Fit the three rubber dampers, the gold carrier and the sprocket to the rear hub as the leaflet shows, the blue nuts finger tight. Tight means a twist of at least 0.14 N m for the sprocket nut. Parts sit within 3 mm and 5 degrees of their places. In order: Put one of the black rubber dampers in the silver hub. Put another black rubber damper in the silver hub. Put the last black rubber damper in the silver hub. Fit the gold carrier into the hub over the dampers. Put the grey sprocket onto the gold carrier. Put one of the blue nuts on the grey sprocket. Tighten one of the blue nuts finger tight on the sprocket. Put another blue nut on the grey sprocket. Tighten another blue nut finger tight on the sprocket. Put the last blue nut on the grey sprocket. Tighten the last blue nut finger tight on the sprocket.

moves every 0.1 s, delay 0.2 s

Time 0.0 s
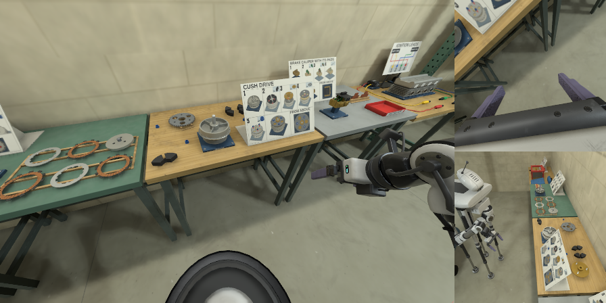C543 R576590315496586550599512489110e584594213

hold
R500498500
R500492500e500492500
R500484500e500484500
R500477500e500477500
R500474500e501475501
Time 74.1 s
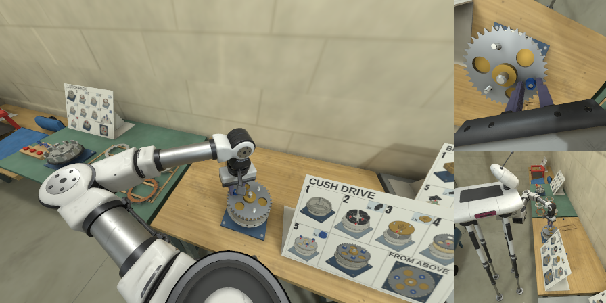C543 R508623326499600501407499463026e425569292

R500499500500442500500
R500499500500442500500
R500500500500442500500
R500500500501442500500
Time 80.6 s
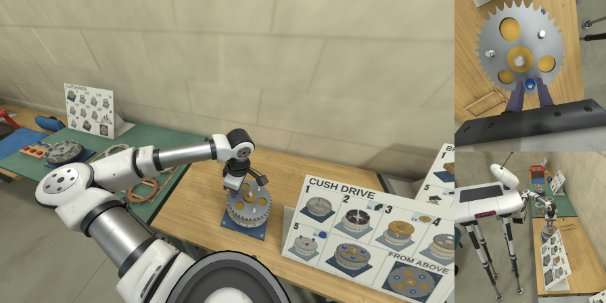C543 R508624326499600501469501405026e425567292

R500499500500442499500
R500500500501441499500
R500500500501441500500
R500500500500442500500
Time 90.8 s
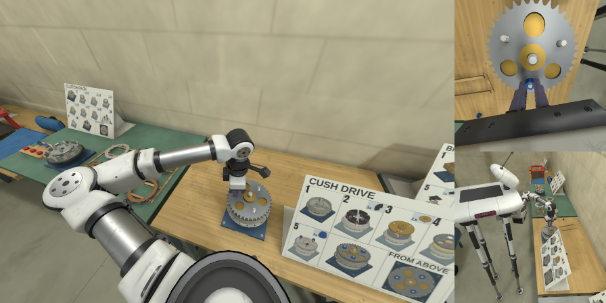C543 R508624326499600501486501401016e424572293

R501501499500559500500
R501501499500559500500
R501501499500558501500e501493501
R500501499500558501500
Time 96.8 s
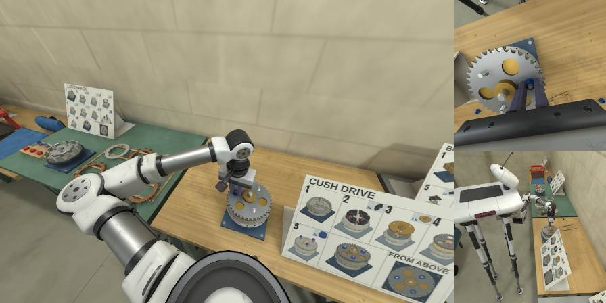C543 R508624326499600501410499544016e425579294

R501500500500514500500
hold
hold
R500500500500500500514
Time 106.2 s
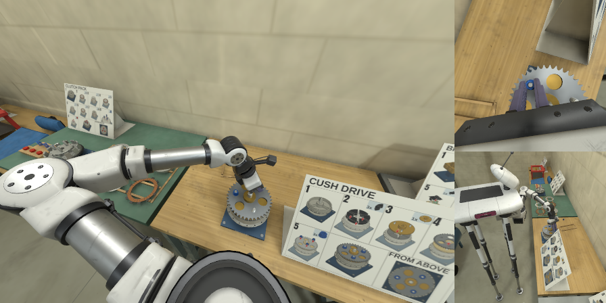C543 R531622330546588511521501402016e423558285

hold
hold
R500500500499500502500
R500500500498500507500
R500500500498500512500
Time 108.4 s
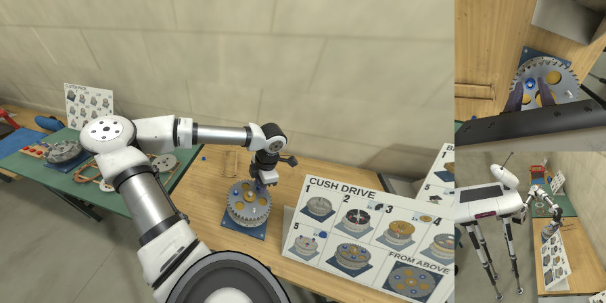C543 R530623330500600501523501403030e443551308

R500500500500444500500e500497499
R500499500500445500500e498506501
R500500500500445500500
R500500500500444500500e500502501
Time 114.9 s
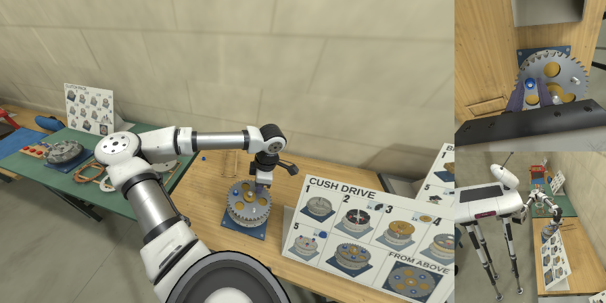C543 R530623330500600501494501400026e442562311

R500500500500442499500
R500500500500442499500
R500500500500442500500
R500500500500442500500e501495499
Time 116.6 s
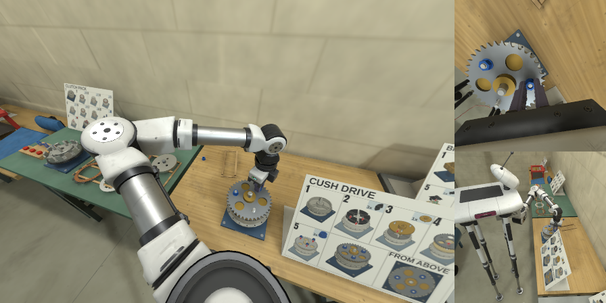C543 R530623330500600501565499576016e443552309

R500500500500557500500
R500500500500558500500e496519504
R500500500500558500500
R500500500500558500500
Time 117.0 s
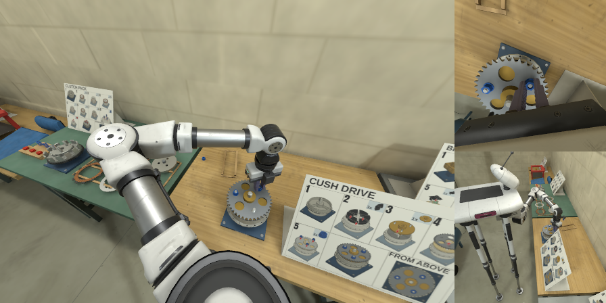C543 R530623330500600501598500518016e442556310

R499500500500558500500
R499500500500558500500
R499500500500558500500
R500501499500558500500
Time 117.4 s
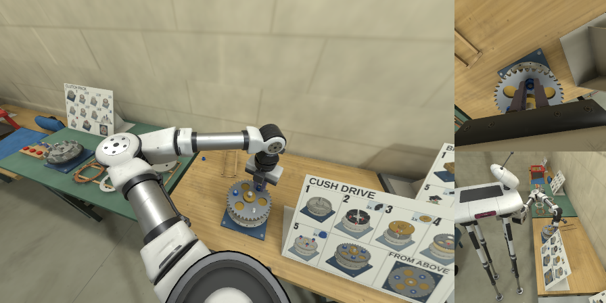C543 R530623330500600501577500436016e441563311

R500501499500558500500e500515503
R500501499500559500500
R500501500500559500500
R500501500500558500500
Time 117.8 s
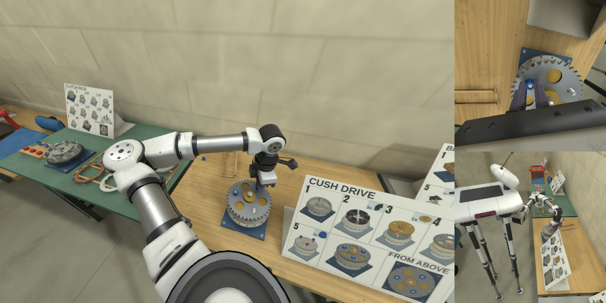C543 R530623330500600501500501400016e441569312

R500501500501558500500
R500501500500558500500
R500501500500558500500e501514502
R500501500500558500500
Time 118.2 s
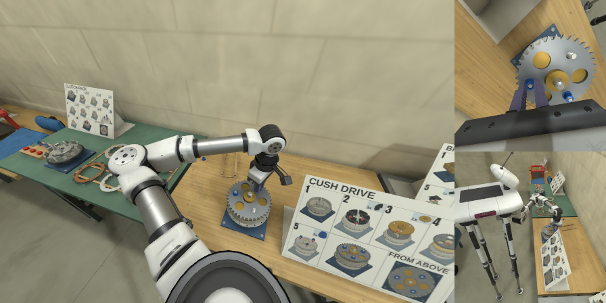C543 R530623330500600501423501436016e442574313

R500501500500558500500
R500501500500558500500e498497499
R500501500500558500500e498488498
R500501500500558500500
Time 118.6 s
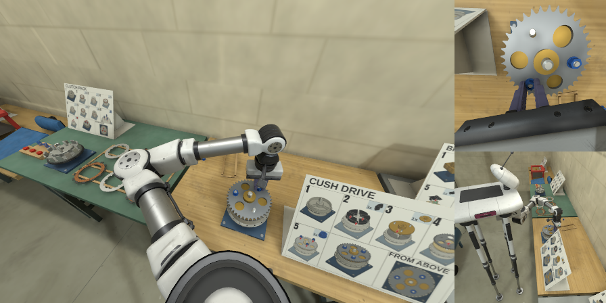C543 R530623330500600501401500517016e442578314

R500501500500559500500
R500501500500555500510
R500501500500534500500
R500500500500512500500
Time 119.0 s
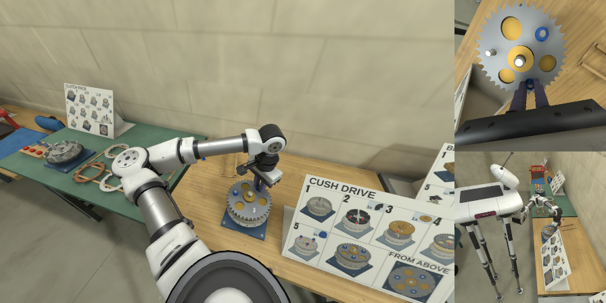C543 R530623330500600501450499586016e442577314

hold
R500500500500496500500
R500500500500475500500
R500500500500454500500
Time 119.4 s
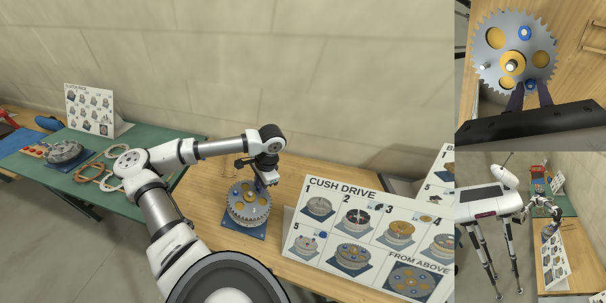C543 R530623330500600501467499594026e442578314

R500500500500444500500
R500500500500442500500
R500500500500442500500e499494499
R500500500500442500500
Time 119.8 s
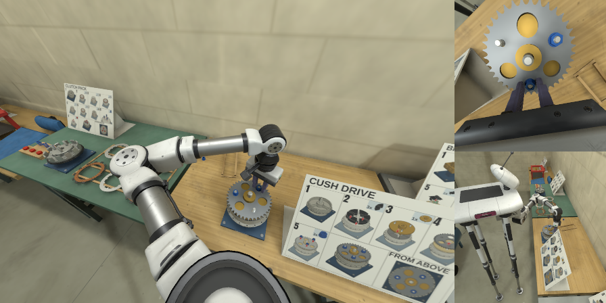C543 R530623330500600501415499553026e442575314

R500500500500442499500
R500500500500442499500
R500500500500442500500
R501500500500442500500
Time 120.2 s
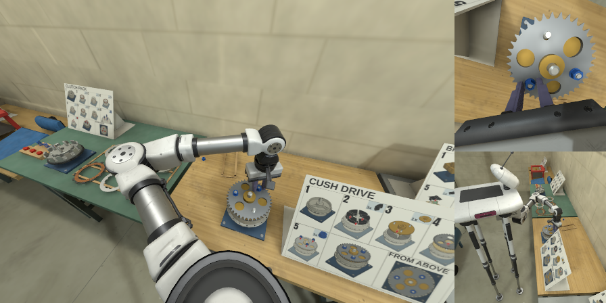C543 R530624330500600501405500470026e441572313

R500500500500442500500
R500500500500441500500
R500500500500441500500
R500499500500442499500
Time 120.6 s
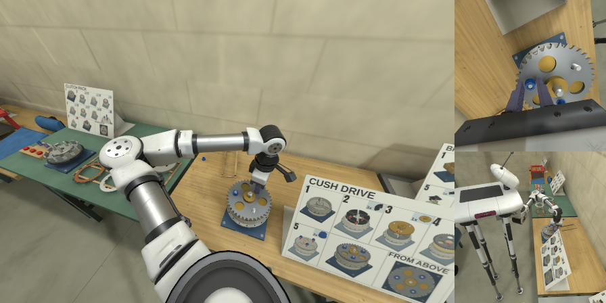C543 R530624330500600501462501408026e441566312

R500499500500442499500
R500500500500442500500
R500500500500442500500
R500500500500442500500e502488497
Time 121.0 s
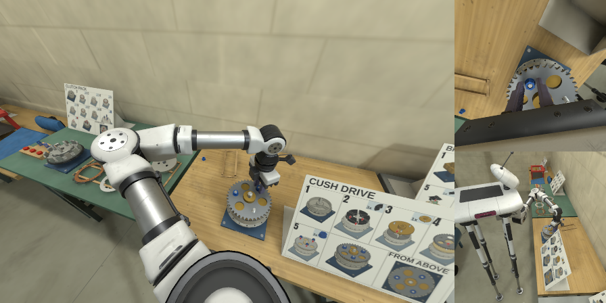C543 R530624330500600501547501412026e442560311

R500500500500442500500
R500500500500442499500
R500500500500442500500e499498499
R500500500500442500500e499502501
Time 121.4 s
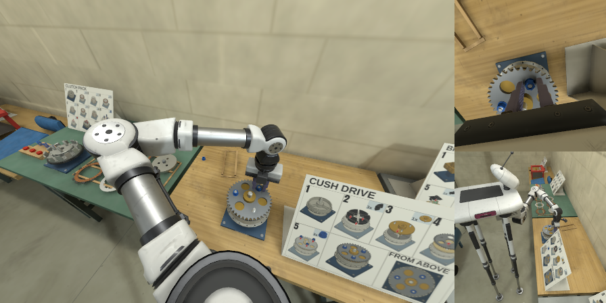C543 R530623330500600501598501479026e443553309

R500500500500442500500e501501501
R500500500500446500474e499504501
R500500500500466500500
R500500500500488500500
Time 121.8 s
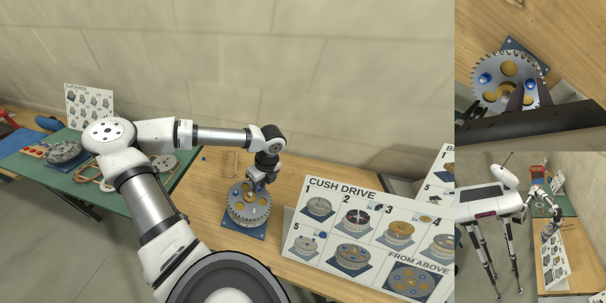C543 R530624330500600501579500561026e443552309

hold
hold
hold
hold
hold
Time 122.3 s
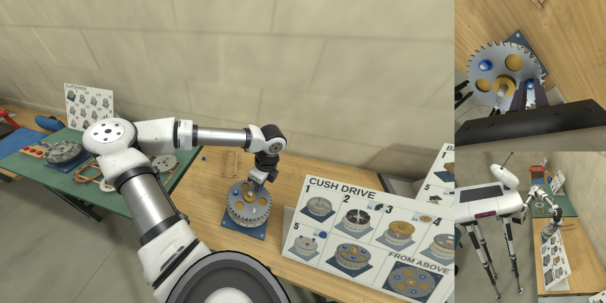C543 R530623330500600501566499575016e443553309

R500500500500524500500
R500500500500548500500
R500500500500557500500e497519504
R500500500500558500500
R500500499500558500500
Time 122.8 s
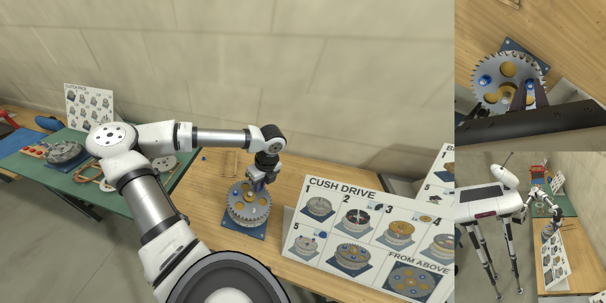C543 R530623330500600501592500538016e442555310

R500500499500558500500
R500500500500558500500
R500500500500558500500
R500500500500558500500
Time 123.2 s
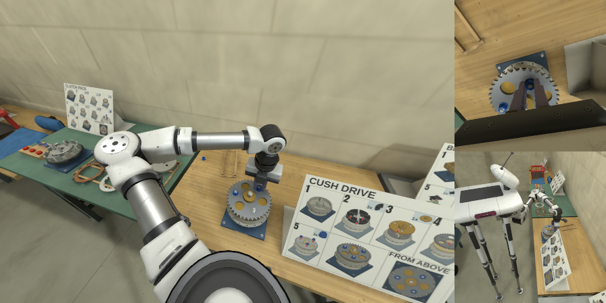C543 R530623330500600501589500454016e441562311

R500500500500559500500
R499500500500559500500e501516503
R499500500500558500500
R500500500500558500500
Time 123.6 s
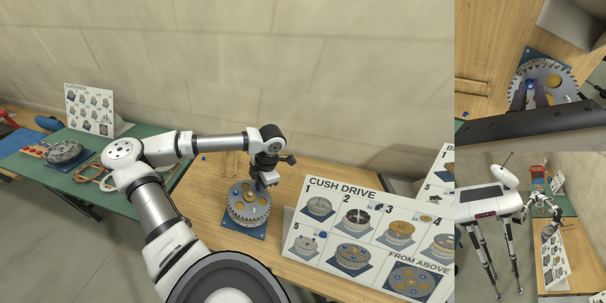C543 R530623330500600501521501402016e441568312

R500500500500558500500
R500500500500558500500
R500500500501558500500
R500500500501558500500
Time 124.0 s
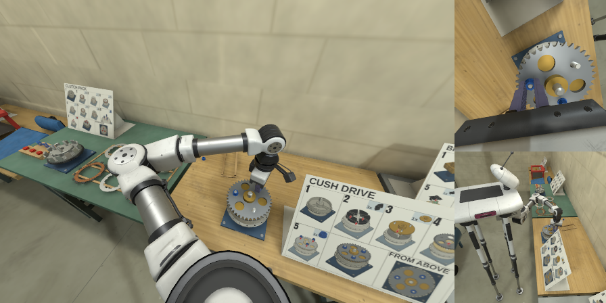C543 R530623330500600501439501421016e441573313

R500500500500558500500
R500500500500558500500
R500500500500558500500
R500500500500558500500e499494499
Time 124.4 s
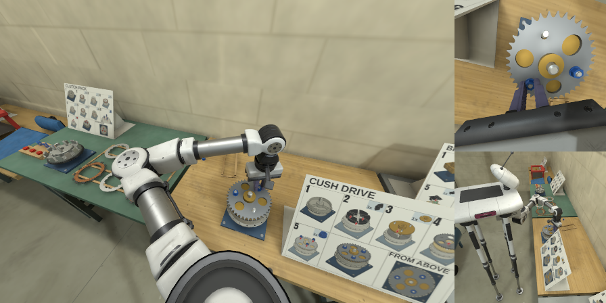C543 R530624330500600501400500495016e442577314

R500500500500558500500
R500500500500559500500
R500500500500555500510
R500500500500534500500
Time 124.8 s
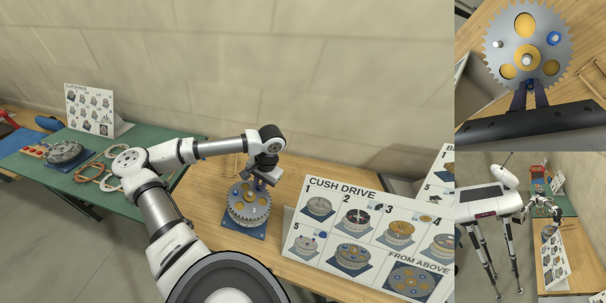C543 R530623330500600501432499573016e442577314

R500500500500512500500
hold
R500500500500496500500
R500500500500475500500
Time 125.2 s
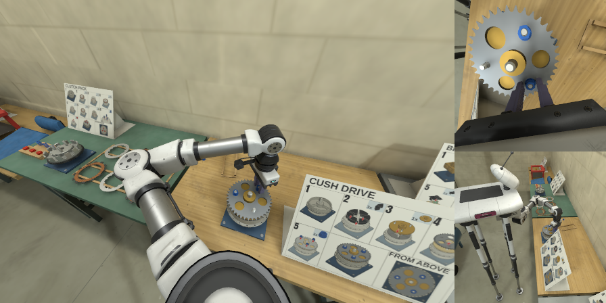C543 R530623330500600501468499595026e442579314

R500500500500454500500
R500500500500444500500
R500500500500442500500
R500500500500442500500
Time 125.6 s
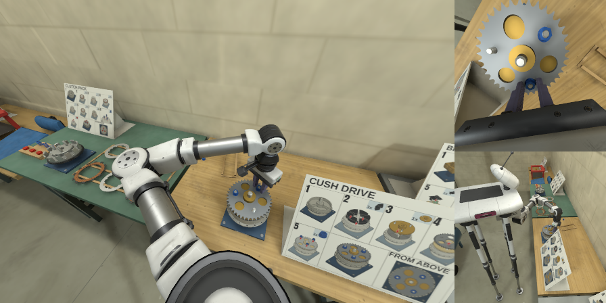C543 R530624330500600501429499571026e442577314

R500500500500442500500
R500500500500442500500
R500500500500442500500
R500500500500442499500
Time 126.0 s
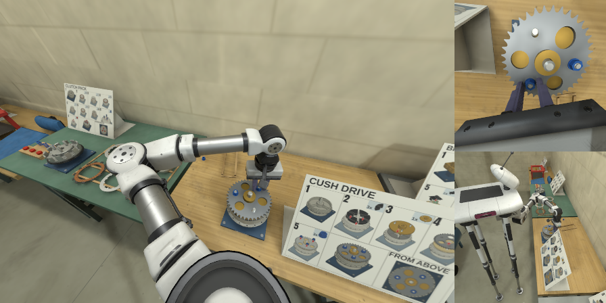C543 R530624330500600501400500491026e442572313

R500500500500442499500
R500500499500442500500
R500500500500441500500e502490499
R500500500500442500500
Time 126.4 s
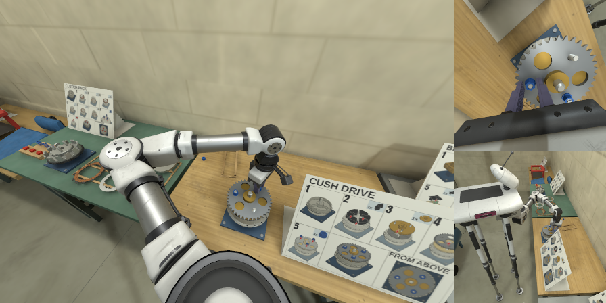C543 R530624330500600501443501418026e441567312

R500500500500442500500
R500499500500442500500
R500499500500442499500
R500500500500442499500
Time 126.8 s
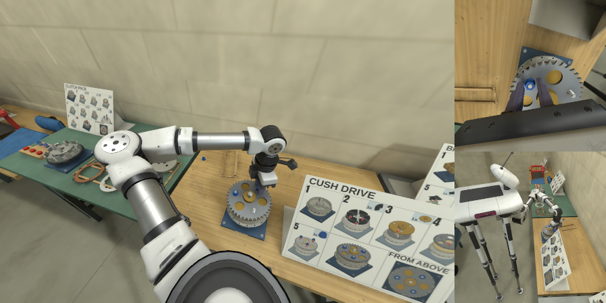C543 R530624330500600501526501404026e442562311

R500500500500442500500
R500500500500442500500
R500500500500442500500
R500500500500442500500e499498499
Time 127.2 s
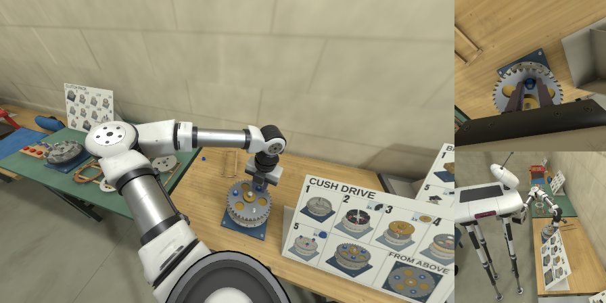C543 R530624330500600501591501458026e443555309

R500500500500442500500e498505501
R500500500500442500500e500500500
R500500500500446500474e499505501
R500500500500466500500
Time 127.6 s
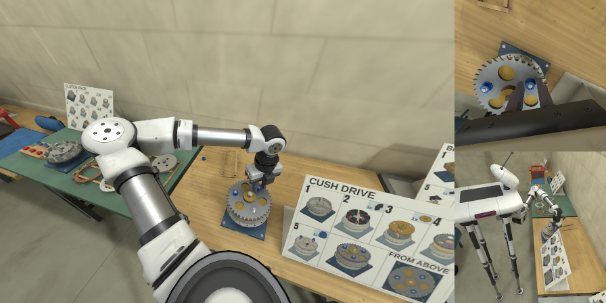C543 R530624330500600501591500542026e443552309

R500500500500487500500
hold
hold
R500500500
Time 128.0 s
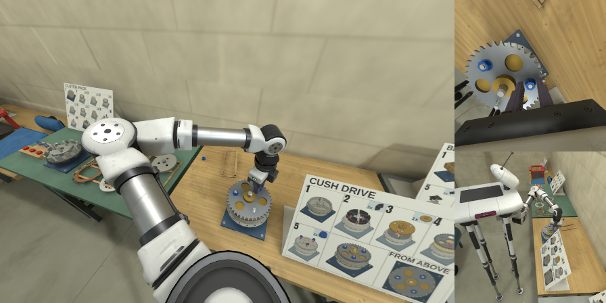C543 R530623330500600501565499576020e443552309

hold
hold
R500500500500525500500e498511503
R500500500500549500500
R500500500500557500500
